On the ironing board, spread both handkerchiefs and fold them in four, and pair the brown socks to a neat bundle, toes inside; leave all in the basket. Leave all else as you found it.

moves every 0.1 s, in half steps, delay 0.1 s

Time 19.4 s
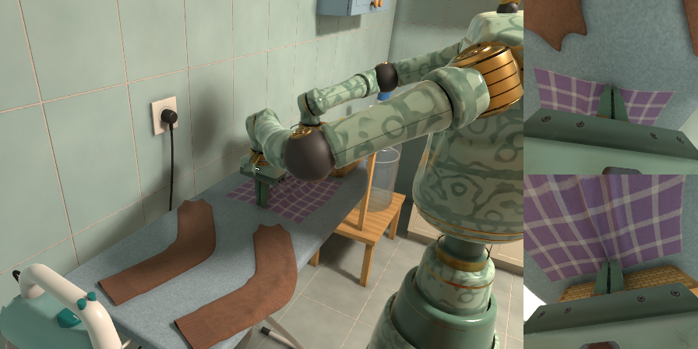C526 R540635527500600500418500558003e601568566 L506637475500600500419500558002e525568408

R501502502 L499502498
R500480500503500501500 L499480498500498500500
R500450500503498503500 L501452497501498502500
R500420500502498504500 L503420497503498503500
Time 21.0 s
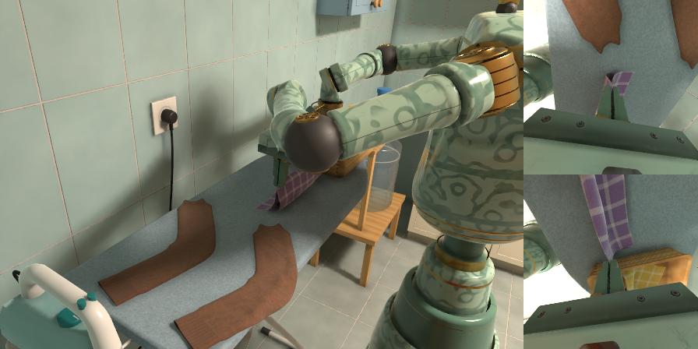C526 R552617519496600503416495554002e601555572 L518619466496600503416495554002e524558395

R568558456 L567556454497500497500
R567552459498498496500 L564554458
R562548461498498496500 L560548462498500496500
R547538468498500496500 L548538470
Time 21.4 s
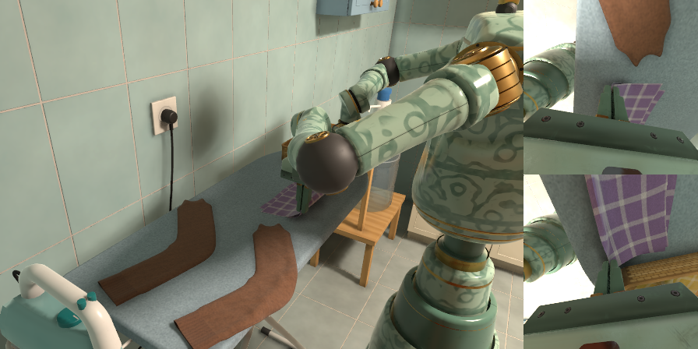C526 R566629510498600501416498554002e604565572 L532631457498600501416498554002e529563387

R534526478498500496514 L533528476498500496514
R526514484 L526516484
R518504487499500498518 L518506487499500498513
R517500488 L517498488
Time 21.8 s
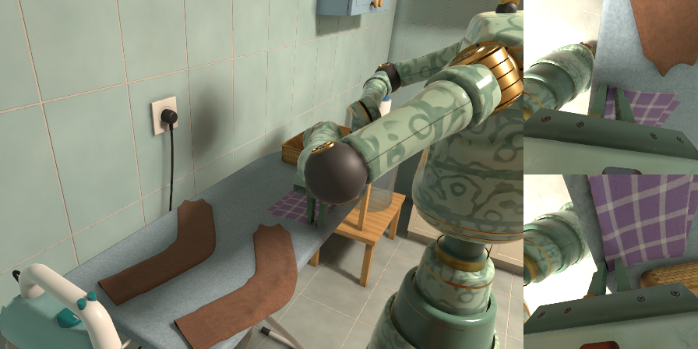C526 R573634505500600500416500554020e605569570 L539636453500600500416500554020e532565383

R517498488500500500504 L517498488500500500504
R518498487 L519498489
R517494490500502500500 L517494490500502500500
R510478493500508500500 L507466497498508501500
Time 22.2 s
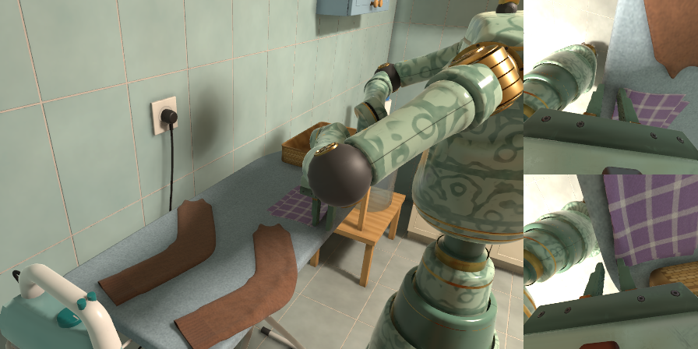C526 R577633503500600500416500554024e605569569 L543635450500600500416500554024e533565381

R503458497501520502500 L494438507498520501500
R493442494501542502500 L474428529500542500500
R486436489501560502504e473448494 L456434548499560498504
R476440480500570504500e468448484 L443448563499570498500
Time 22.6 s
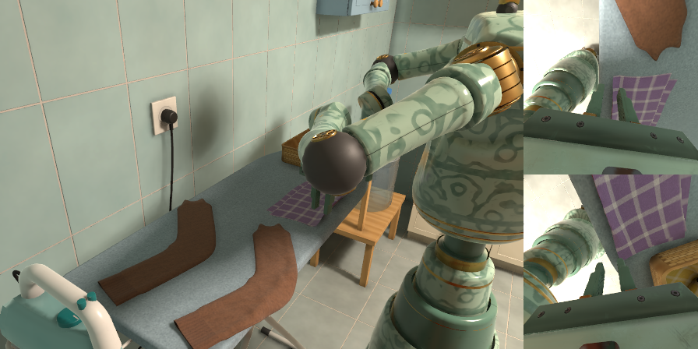C526 R577624501499600501430499572026e602563570 L540623454500600500430500572024e531560382

R467448471500572504505e463448471 L439462569500572500504
R459464462499572503500e460456459 L440472576502572499500
R453476453499572503505e460466450 L446478579502572499505
R452490452500570504500e464478444 L463486587502570499500
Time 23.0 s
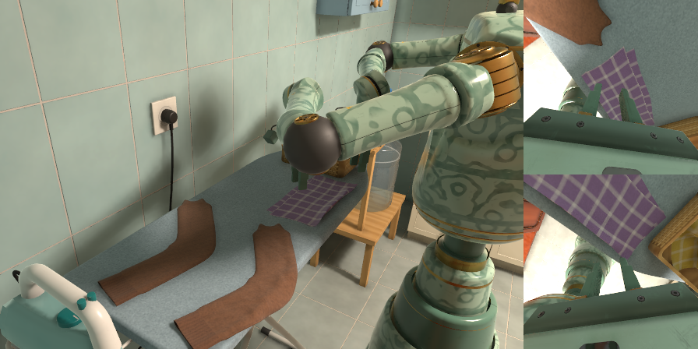C526 R569614494497600502476498597038e594552564 L527616469502600499476502597037e524559396

R453500449499570507500 L481494594503570501500
R456506452499570507500 L502504598503570501500
R460508455498568505500 L517512591503568501500
R471506465498558505500 L521514570503558501500
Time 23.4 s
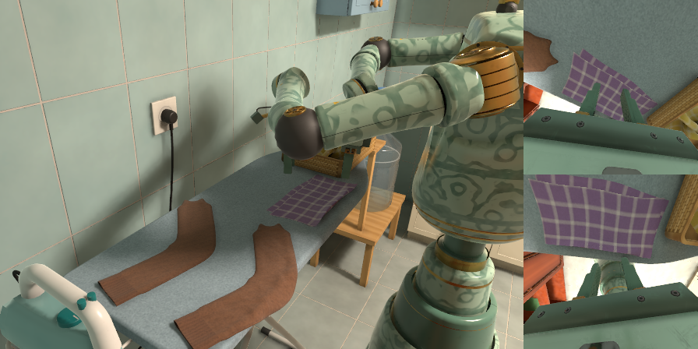C526 R560614484495600504527498596038e587548551 L523615489503600498527501596037e522562416

R481506478498544505503 L516512545503544501503
R490502487497526503500 L512508526503528501500
R495500494499514503500 L508502512502514499500
R499500498
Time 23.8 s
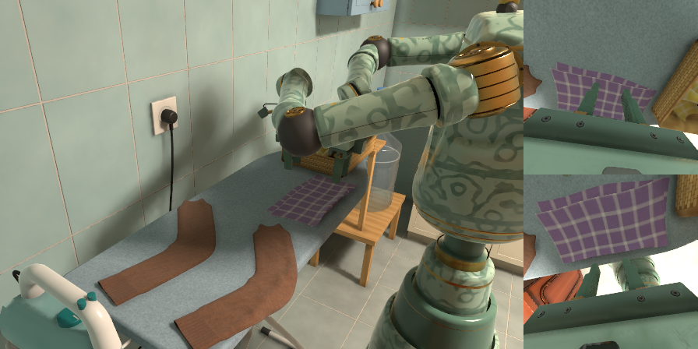C526 R556615479494600504553500585041e584546544 L526617498503600498554500584040e523565427

L500500500
hold
hold
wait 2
L498520461501500502522
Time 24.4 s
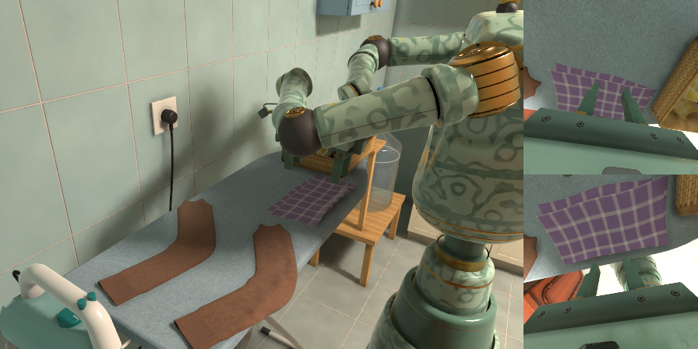C526 R556616479494600504554500584041e584546544 L526617498503600498554500584040e523566428

L493540426501500502539
L492554414500500500500
L491558423
L496560451
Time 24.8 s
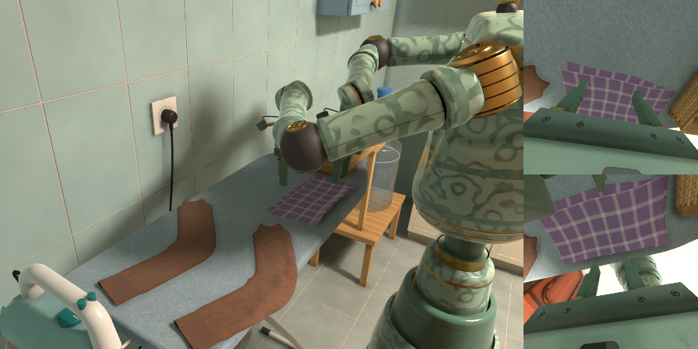C526 R556616479494600504554500584041e584546544 L525625486503600499554500584079e525569415

L499556478
L499540494
L499520498
L498506505
